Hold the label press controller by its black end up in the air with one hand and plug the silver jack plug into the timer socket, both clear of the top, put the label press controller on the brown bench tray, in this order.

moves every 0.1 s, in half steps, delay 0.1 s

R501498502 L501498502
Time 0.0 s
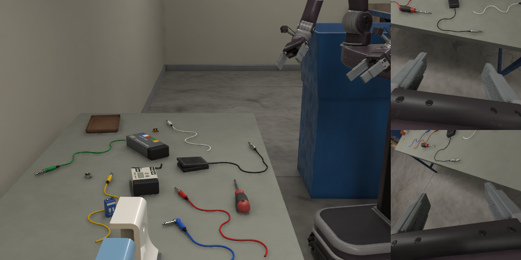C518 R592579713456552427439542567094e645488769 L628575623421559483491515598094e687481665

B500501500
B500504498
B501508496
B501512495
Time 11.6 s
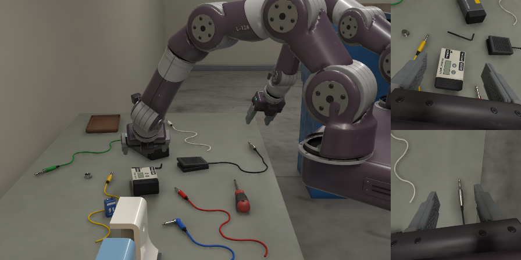C518 R549615632473580554596515524060e582507574 L461607549487563576598500517094e507519478

R502536499e500540500 L502538499e500542500
R501532497e501536497 L501532497e500536500
R501518497e503524496 L501516497e502524499
hold
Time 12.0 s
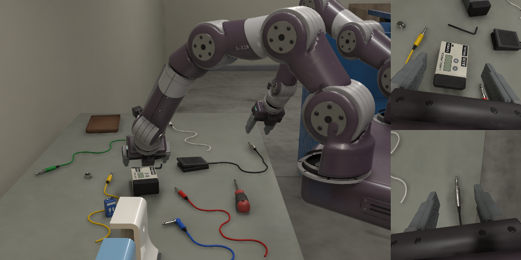C518 R549623632473580554596515524060e582516574 L461616549487563576598500517094e507527478

hold
hold
hold
hold
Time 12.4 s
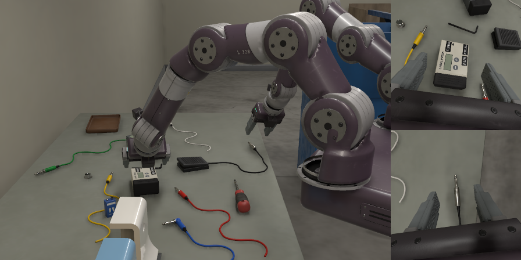C518 R549624632473580554596516524060e583516574 L461616549487563576598500517094e507528478

hold
R495498496498498501500
R486498489496496505500
R477500482492494506500
R474502475488494506500
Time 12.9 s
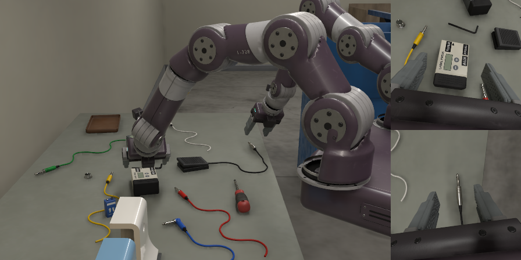C518 R547624631472580552595517525060e582516573 L461616549487563576598500517094e507528478

R473504469484492504500
R478506466482492500500
R485508467485494497500
R493508470486496491500
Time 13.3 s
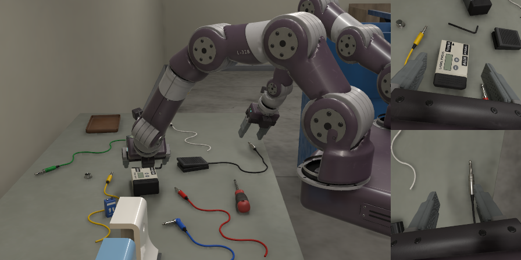C518 R542625625467585542593522528060e581516573 L461616549487563576598500518094e507528478

R505506475489500488500
R514502488496504484500
R521498501504506482500
R521492510513508482500
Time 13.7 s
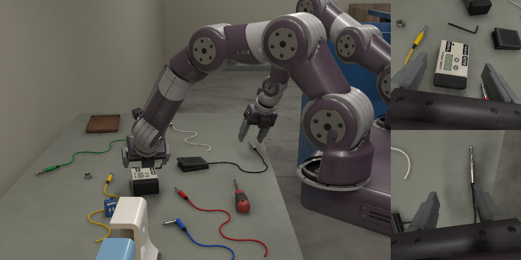C518 R542627621475590535595516527060e580516571 L461616549486563576598500518094e507528478

R517482520520510487500e485494492 L502496499e496498505
R513478529522510491500e479488507 Le488492508
R507480530522508495500e483494506
R503482523519506497500e490500498
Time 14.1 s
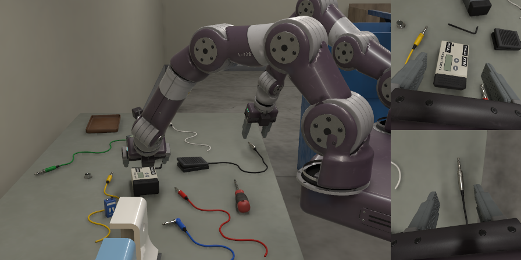C518 R546623626487587547598503522060e578515569 L461616549487563576598500517094e507528478

R502484517515504499500e495502496
R501486511512502501500e496502497
R502492504e497502499
Re498502501
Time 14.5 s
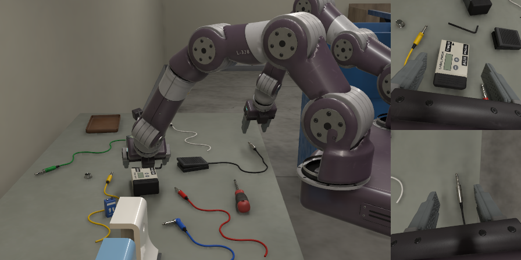C518 R546620630489581557598500519060e577515568 L461616549487563576598500518094e507528478

Re498502501
Re498504501
hold
hold
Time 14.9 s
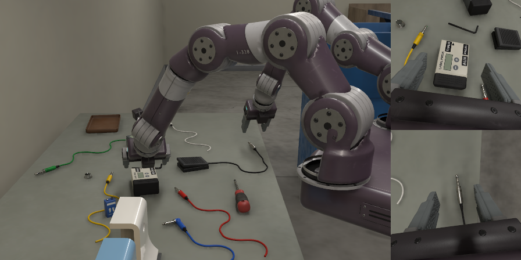C518 R546620631489581558598500519060e577515568 L461616549487563576598500518094e507528478

R502502499500500500474 L501500497
R501514502 L502514495
R501526506 L501528493
R501538511 L500542491
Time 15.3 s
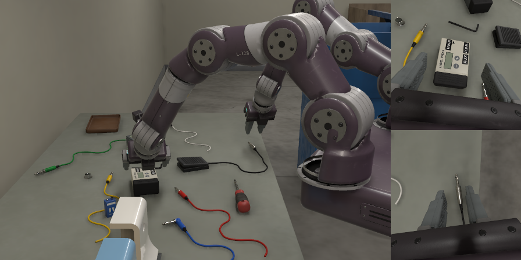C518 R546622631489581557598500519034e577516569 L461618548487563576598500517094e507529478

R503546510502500499500 L500550491501498502500
R502546508 L501550493
R501540506 L503542496
R501530502 L503532496
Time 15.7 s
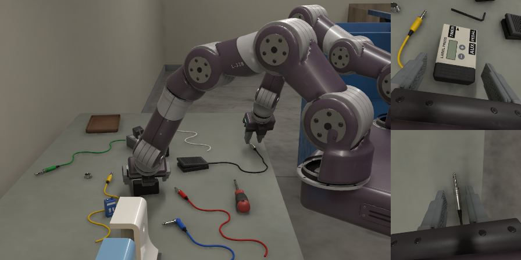C518 R546632634489581558598499519034e575525572 L461629547486563576598500518094e505537478

R502520499 L503524496
R501510497
L502502499
hold
